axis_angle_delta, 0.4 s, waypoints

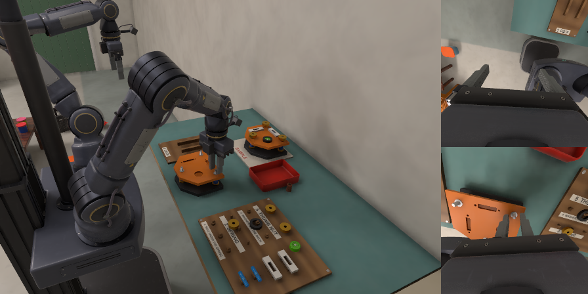R 422 -98 75, 0 0 -100, 37 -93 0, 23. L 203 382 276, 0 0 -100, 10 -100 0, 110. Base. Camera 107 -821 663, 35 77 -54, 91 -40 2

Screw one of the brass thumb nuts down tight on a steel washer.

right position: -0.3 -3.1 2.0; rotation: -0.01 0.00 1.00 11.5; gripper: 4.1
left position: 0.0 0.0 0.0
base: 0.0 0.0 0.0
